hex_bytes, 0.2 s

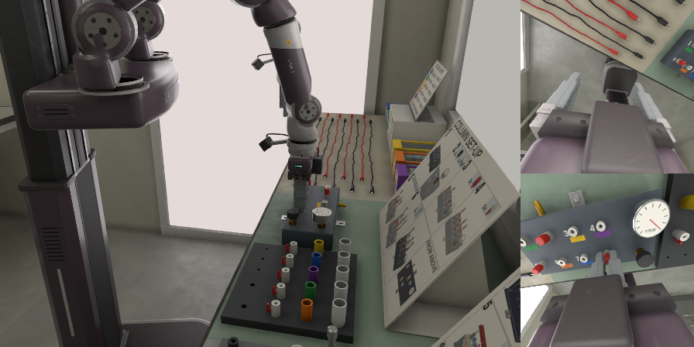R 92 448 911, 0 100 0, -23 0 -97, 11. L 75 314 1265, 0 100 0, 6 0 -100, 94. Base. Camera 1297, 0 38 92, 100 1 0

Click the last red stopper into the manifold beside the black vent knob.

7E980287A800800800FF47FC7FC7FF800800800000800800800
